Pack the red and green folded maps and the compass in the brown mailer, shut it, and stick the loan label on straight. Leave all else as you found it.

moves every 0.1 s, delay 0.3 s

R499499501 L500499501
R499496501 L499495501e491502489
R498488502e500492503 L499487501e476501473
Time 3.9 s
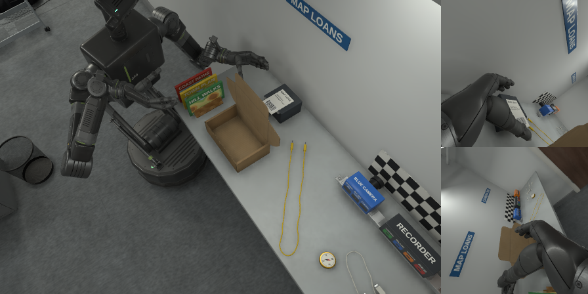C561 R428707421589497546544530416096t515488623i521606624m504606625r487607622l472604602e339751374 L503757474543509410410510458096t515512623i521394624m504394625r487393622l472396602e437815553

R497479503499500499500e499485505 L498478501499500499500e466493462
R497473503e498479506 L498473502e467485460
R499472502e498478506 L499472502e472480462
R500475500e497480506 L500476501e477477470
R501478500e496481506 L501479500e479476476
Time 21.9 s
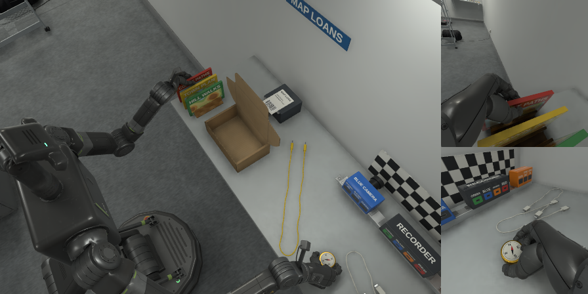C561 R556792293534578553584500446034t515512625i515578625m506544574r490540566l479539560e448764247 L436771480563570533547499412008t515467625i521444626m504444626r488445622l472446609e360785414

R498477501t501516498i502484497m500500497r500500498l500500498 L499476500l501502499
R496467503501499499500t502528494i503473493r500500497 L497460499501500498500m500506497r501505498
R490466507t503532493i504470491m500500497l500500497 L494453498502500496500
R483470514502498499500t503533492i504468490m500500497r500500497 L491452496503500493500i496518492e510489510
R475473521502497498500m500500497r500500497l501500498e496497490 L490451495505500491500e507490510
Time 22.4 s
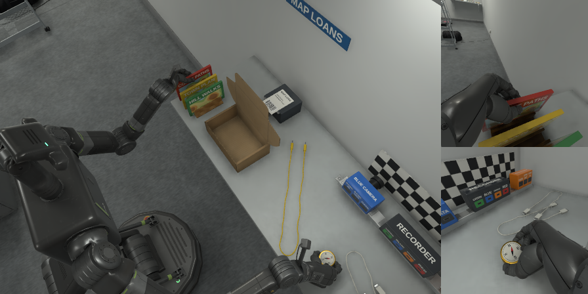C561 R555785294534578553584500446031t515514624i516575625m506544572r490540564l479539558e448763245 L436763480563570533547499412005t517465624i524444626m504445625r488446622l472448609e363782416

R469477527503496498500m500500497l501501498 L492456492506502492500e505492507
R465479530504495498500m500500497r500500497l500501498 L495462488506505493500e503495504
R464480531504495498500 L498472482507509495500
R464480532504495498500m500500497r500500497l500500498 L502483477507512497500
R464480532504495498500 L505491474508515498500
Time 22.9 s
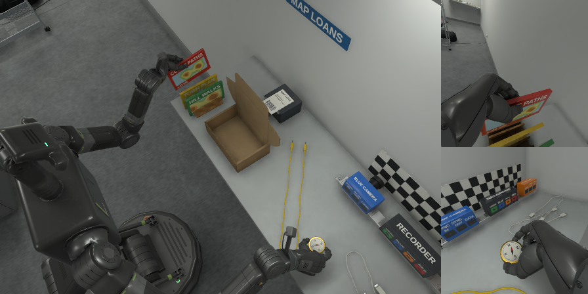C561 R542772305533574559587500451030t515515624i518575626m506544568r491540561l479540555e446762241 L433739476573558537544501410005t517464624i522444626m504445624r488447622l473448609e367778420

R464479532504495498500t504532492m500500497r499501498l500501498 L507496471508517499500
R464480532504495499500 L508498470508518499500
R464480532504495499500 L509499469508518499500e483508500
R464480532504495498500t505532492m500501499r500501499l500501499 L509499470508518500500
R463480533504495498500e504505512 L509499470509519500500
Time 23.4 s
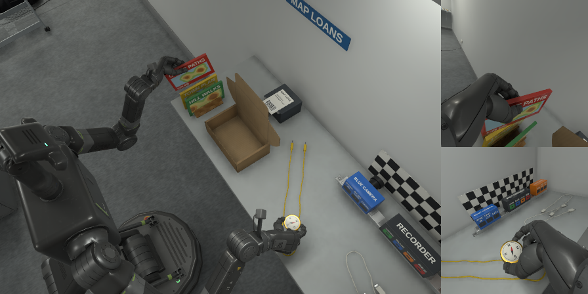C561 R523762321530569566591500458030t515515624i518575626m506544564r490541557l478541552e444765243 L437734461582552523519514403005t517464624i522444626m504445624r488447622l473448609e362781418

R464480532504495498500e506504514 L511500470509519500500t501470486r501505498l499500500
R464480532504495498500r500501499e507505518 L513502472508518500500
R472484525503496498500 L516504474508518499500i498519491l501500500
R486491513 L520505475508518499500
R496497503 L523507477508518500500
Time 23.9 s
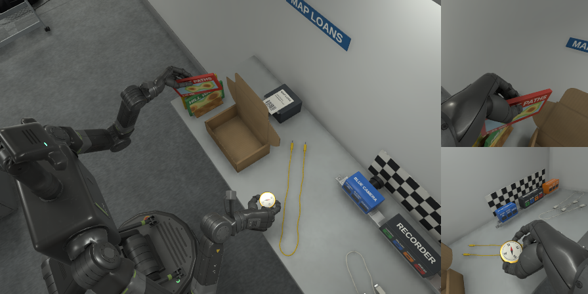C561 R504752337526563573594500466030t516515625i518575626m506545563r490542556l478542551e446769250 L444735445586551504487529405005t517464624i522444626m504445624r488447622l472448609e354784419

L526509478508518500500
L528511480508518500500
L530513481508518499500
L532514483509518499500
L534515483509519500500
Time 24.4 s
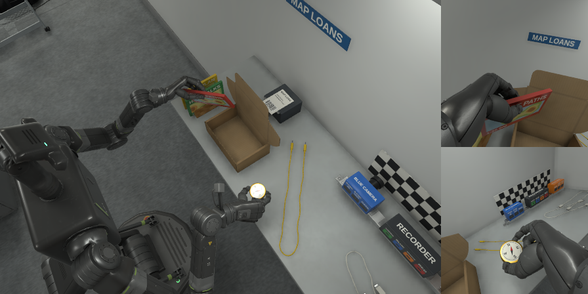C561 R500750340526562574595500468030t517515625i518575626m506545563r490542556l478542551e447769252 L457740433584552483458541419005t517464624i522443626m504445624r488447622l473448609e352783422

L534514483509519500500t500470486i498520492
L533514482508518500500
L533514482508518499500
L533513482508518499500
L526510488507514500500
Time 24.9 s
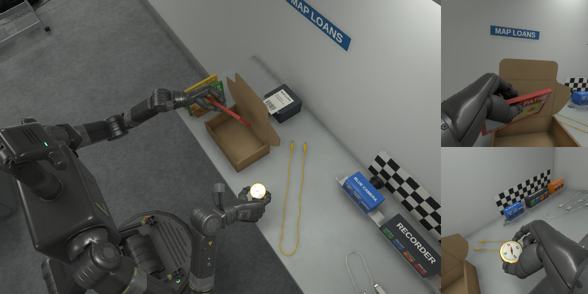C561 R501750340526562574595500468030t517515625i518575626m506545563r490542556l478542551e447769252 L475748423575557465435552445005t517464624i524444626m504445624r488447622l473448609e356775430

L513504495e510484510
Rt505532492
hold
hold
hold
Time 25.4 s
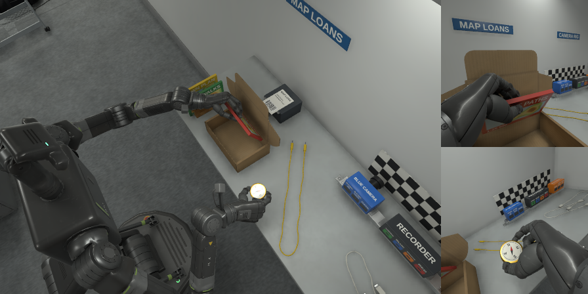C561 R501751340526562574595500468030t517515625i518575626m506545563r490542556l478542551e447769252 L485753418567560457426556463005t517465624i525444626m504445624r488447622l473448609e362766436

Lt499469486i495520490m501505498r500506497l501501500
L499498500
R499499499 L499497499
Li498520491m500504498l499500500
Rt501532492
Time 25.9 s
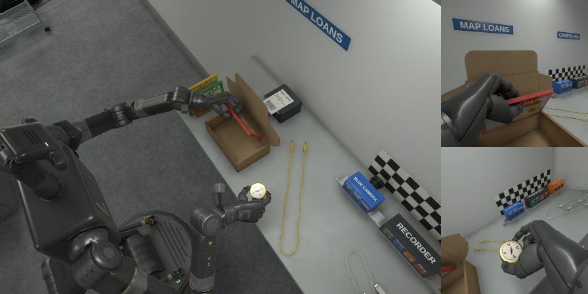C561 R501750340526562574595500468030t519515625i518575626m506545563r490542556l478542551e447769252 L485753418567560457426556463005t516464624i522444626m504445625r487448622l474448609e362766436

hold
Li504519492l499501500
L499500500500501499500t501472488i504517493r501503499
L500506501501505497500t500475490i503516494m501503499r501502499
L502514503502509495500t499477491m501503499r501504498l500499500
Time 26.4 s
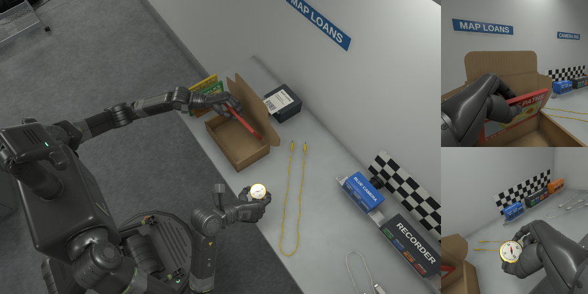C561 R501751340526562574595500468030t518515625i518575626m506545563r490542556l478542551e447769252 L485753418567560457426556463005t515464624i517443626m504445624r487449621l473448609e362766436

L502522506502507496500t499479492i499515494m500502499
L502527505501503497500t499480492m500502499r500504498
L501531502t499481493r500503498
L501529500i500514494
L500524500t498482494i500514495
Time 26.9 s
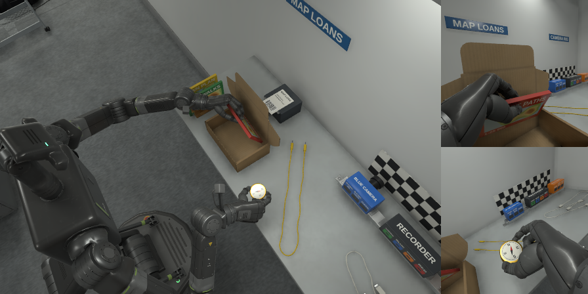C561 R501751340526562574595500468030t518515625i518575626m506545563r490542556l478542551e447769252 L486761419566558452426561471005t515464624i520443626m504444625r488448621l473448609e360763439

L500517500t499486496i500510497m500501500r501502499
L499508500500500500500t500495499i500503499r500501500
Lt500500499i499499500m500499500r500499500
Lt500501500i499498500m500499500l500498500
Lt500501500i499498500m500498500r500498500l500497500
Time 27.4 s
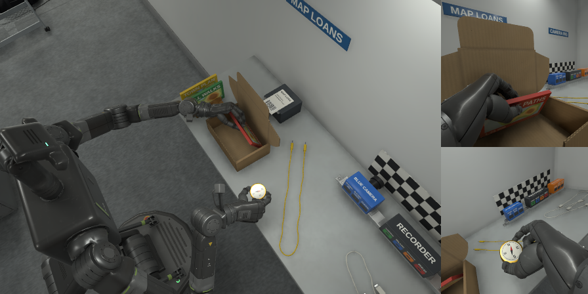C561 R501751340526562574595500468030t518515625i518575626m506545563r490542556l478542551e447769252 L487773419566557452426561471007t515465625i521443626m504444625r488447621l473448609e360768435

R499499500 Lt500502500i500498500m500497500r500497500l500496500
Lt500504499i500494499m500494500r500492500l500494500
Li501495499r500492500l500492500
Lt500502499i501497499r500493501l500493500
Ll500493500
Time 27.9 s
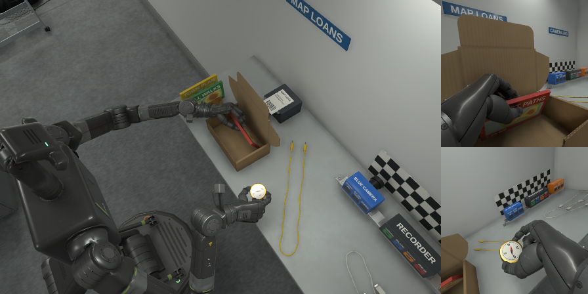C561 R501751340526562574595500468030t518515625i518575626m506545563r490542556l478542551e446769252 L487773419566557452426561471014t515469625i520439626m504441625r487443621l473444609e360768435

Lt500502500i501498500m500496500r500496500l500493500
L500497499501498502500
L501495498502497504500t500502500i500497500m500496500r500496500l500496500
L498495497503496506500t500503500i500496500m500496500r500496500l500496500
L494498495503495507500i500497500
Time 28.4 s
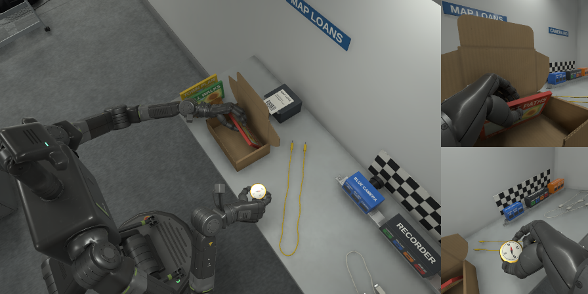C561 R501751340526562574595500468030t518515625i518575626m506545563r490542556l478542551e446769252 L487773419566558452425560471023t515473624i521435625m504435625r487435621l473432609e360767436

L492500495504493508500t500505500i500495500m500495500r500495500l500495500
L492502494505492510500t500503500i500498500m500498500r500497500l500498500
L492502493506491511500t501506500i500495500m500495500r500494500l500495500
L493503493507490512500t501503500i500498500m500498500r500498500l500498500
L494505493507490513500t501507500i500494500m500494500r500494500l500494500
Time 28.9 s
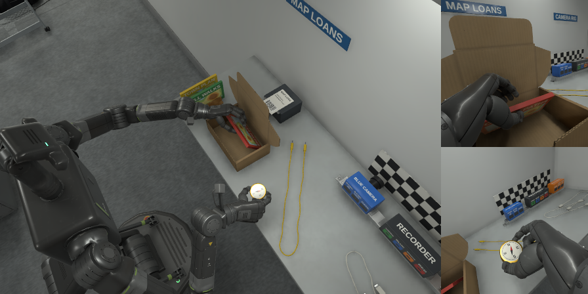C561 R501751340526562574595500468030t518515625i518575626m506545563r490542556l478542551e446769252 L485773417561570463421551466034t514478624i521429625m504429625r487429621l473427609e360770434

L494507494507490513500t500504500i500497500m500498500r500498500l500497500
L495509495507490513500t500509500i500493500m500493500r500493500l500494500
L496511497507490513500t500504500i500498500m500498500r500498500l500498500
L497512498507490513500t501508500i500493500m500493500r500493500l500494500
L498512499506491513500t501504500i500497500m500497500r500497500l499497500
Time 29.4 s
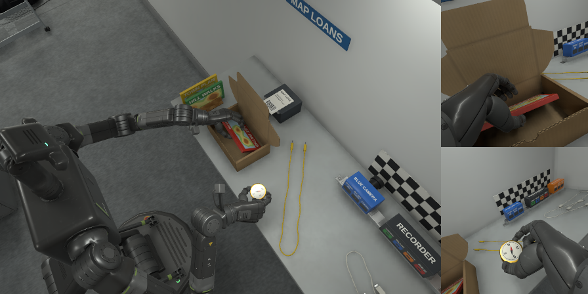C561 R501751340526562574595500468030t518515625i518575626m506545563r490542556l478542551e447769252 L482777414548586481418537456048t515487624i521423625m504423625r487423621l473421609e365773427

L499511500506491512500t501508500i500493500m500493500r500493500l500495500
L499510501506492510500
L498507499504495507500
L496504498t500499500l500499500
L495501499l500499500
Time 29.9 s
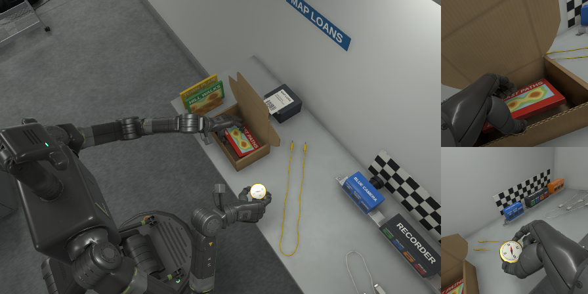C561 R501751340526562574595500468030t518515625i518575626m506545563r490542556l478542551e447769252 L481784415530595498419524446068t516498624i521415625m504415625r487414621l473413609e374772422

L496500500t500498500l500499500
Lt499498500l500499500
Lt499498500
Lt499498500
Lt499498500
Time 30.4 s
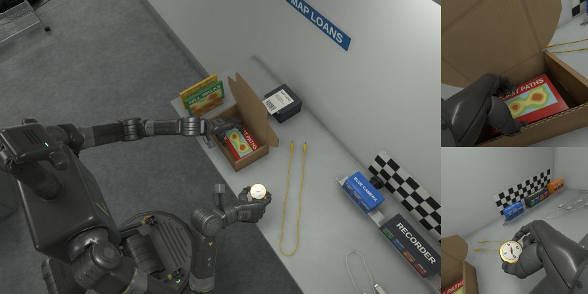C561 R501751340526562575595500468030t518515625i518575626m506545563r490542556l478542551e447769252 L480785414527596499419522445066t515495624i521414625m504414625r487413621l473411609e375772422

Lt499498500
L498499501
hold
Lt500499500
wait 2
L499482501e504492504
L500465501e510485507
L499454502e513481508
L497455504t500498500i500502500m500502500r500502500l500502500
L493457508499497498500t500495500m500501500
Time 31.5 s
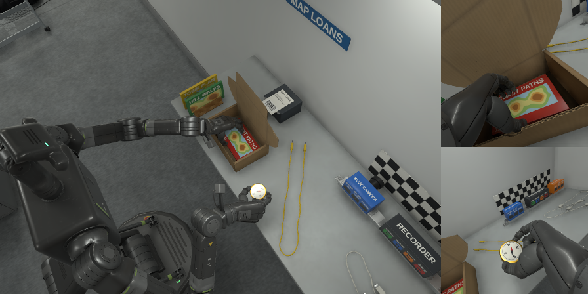C561 R501751340526562575595500468030t518515625i518575626m506545563r490542556l478542551e446769252 L479781414527596499420522445064t515493624i521414625m504414625r487413621l473411609e376769423

L489463512499494497500t500498500m500502500r500502500
L486474517498489495500t500498500i500501500r500503500l500502500
L485483519498485493500t500493500i500504500m500503500r500504500l500504500
L484489519498483492500t500497500m500504500
L484490519498483492500t500496500m500502500r500504500l499504500
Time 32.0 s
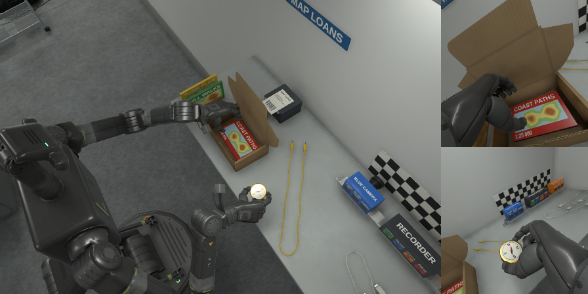C561 R501751340526562575595500468030t518515625i518575626m506545563r490542556l478542551e446769252 L477761418530595500424524440059t515489624i521416625m504415625r487415621l473413609e379763427

L484490519498483492500t500499500i500502500m500502500r500502500l499501500
L484490519498483492500r500504500l500503500
L485492519498483492500t500493500i500504500m500502500e493504502
L485493519498483492500t500496500i500505500m500505500r500504500l500504500
L485495519498483492500m500505500
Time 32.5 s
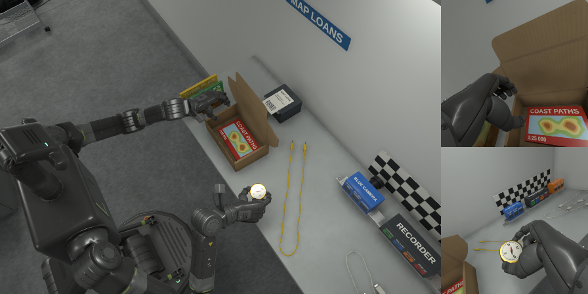C561 R501751340526562575595500468030t518515625i518575626m506545563r490542556l478542551e446769252 L469755428542590508449531420050t515485624i521420625m504419625r487420621l472419609e375766427

L484497519498483492500t500498500i500505500m500505500r500504500l500504500
L485499518498483492500t500499500i500501500m499500500
L485501519498483492500t500494499i500503500m500501500r500504500l500504500
L485503519498483492500t500499500i500502500m500502500r500502500l500502500
L485504519498483492500t500499500m500501500r500503500l500503500
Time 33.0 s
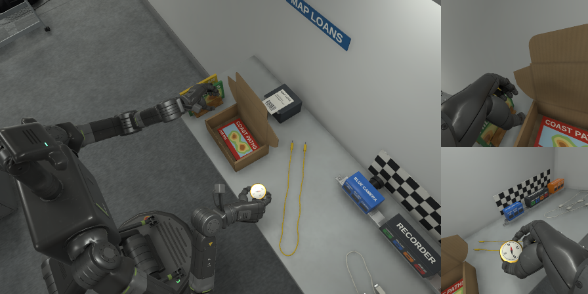C561 R501751340526562574595500468030t518515625i518575626m506545563r490542556l478542551e446769252 L462752438551584519481533408039t515480624i521426625m504425625r487426621l473424609e372769426

L485505518498483492500t500494499i500504499m500503499e495506498
L485506518498483492500t500496500i500505500m500504500r500504500l500504500e495505498
L485508518498483492500m500505500e495506497
L485508518498483492500t500498501i500503501r500504500l500504500
L486507519498483492500i500503500m500505500
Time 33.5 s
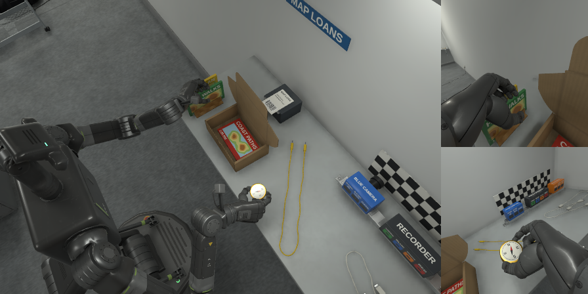C561 R501751340526562574595500468030t518515625i518575626m506545563r490542556l478542551e446769252 L454754448556576533514530406031t515475624i521430625m504427625r487430621l473428609e369773424

L487507517498484493500t500499500i500502500m500501500
L491504511499490495500t500493498i500505499m500503500
L496500504500496498500t500499500i500501500m500500501
Lt500501500i500499500m500502500
hold
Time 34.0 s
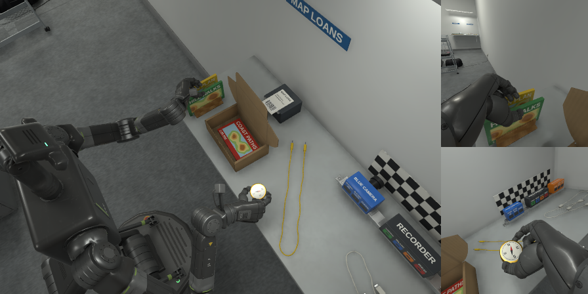C561 R501751340526562574595500468030t518515625i518575626m506545563r490542556l478542551e446769252 L447758457554570546545523413023t515472624i521435625m504432625r487434621l473432609e368776422

hold
L500509502m500501500
L502518503501500501500
L502522503
L502518503t500498500i500503500m500503500r500502500l500503500
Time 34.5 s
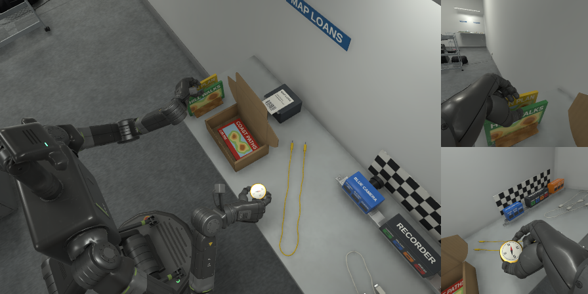C561 R501751340526562574595500468030t518515625i518575626m506545563r490542556l478542551e446769252 L447758458554570547546523414022t515472624i521435625m504434625r487434621l473432609e368776422

L501517503t500496500i500505500m500505500r500505500l500505500e493504500
L501515502t500496500i500505500m500505500l500505500
L500509502t500496500i500505500m500505500r500505500l500505500
Lt500496500i500505500m500505500r500505500l500505500
Li500505500m500505500r500505500l500505500
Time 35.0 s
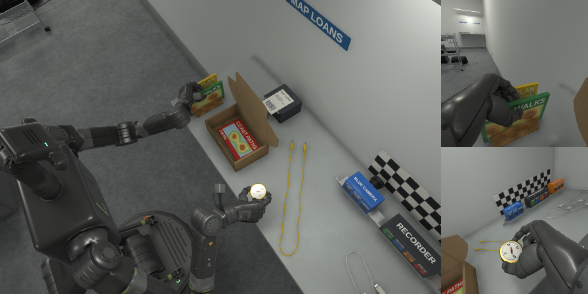C561 R501751340526562574595500468030t518515625i518575626m506545563r490542556l478542551e446769252 L449769460553570548546524414016t515469624i521438625m504438625r487437621l473436609e365779420

Lt500501500i500501500m500505500r500505500l500505500
Lm500505500r500505500l500505500
Lt500494498i500505498m500501499r500506500l500506500
Lt501481494i499511496m500503498l500504500
Lt503470488i499516494m500505496
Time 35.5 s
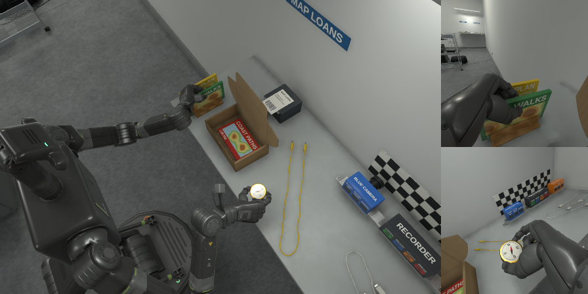C561 R501751340526562574595500468030t518515625i518575626m506545563r490542556l478542551e446769252 L449771460553570548546524414009t515468625i521442626m504445626r487445622l473443609e365779420

Rt501532492 L498492500t503469487i499517493m501507496r501504498
L498479499i499518493m501508496r501506497
L497465498501500497500i498519492
L494458497503500494500r501505498e507490508
L490458495505501492500
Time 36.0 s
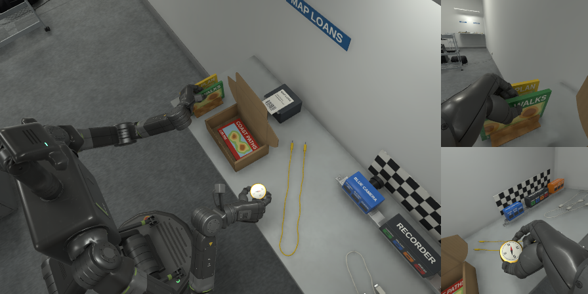C561 R501751340526562574595500468030t517515625i518575626m506545563r490542556l478542551e446769252 L449769460553570548546524414005t516464624i522443626m504446625r487449622l473448609e366778421

L488460492507503490500
L490467489507506491500m500506497r500501500
L493478486506510494500
L498489483505514497500
L500495481505516499500e481503508
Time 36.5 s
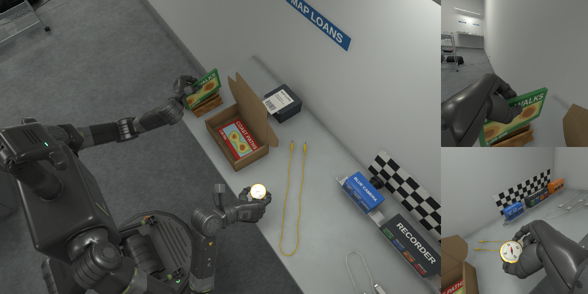C561 R501751340526562575595500468030t516515625i518575626m506545563r490542556l478542551e446769252 L446749457562559551546525415004t517465624i518443626m504447625r488452621l473448609e366775424

L501497480505517500500e480502509
L502498479505518500500t501471487i502520492r500502499e480502509
L502499479505519500500e480502509
Rt504532492 L502499479505519501500e480500510
L502499480505518501500t500471487i499518492e482498510
